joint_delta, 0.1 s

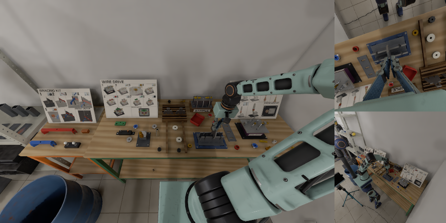R joints 75 37 64 123 -45 49 18, 395 -153 159, 0 0 -100, 2 100 0, 5. Torso joints 446. Base. Camera -2 135 731, 68 1 -74, 1 -100 0

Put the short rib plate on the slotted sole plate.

R502504492503494491472495 T499 B500500500
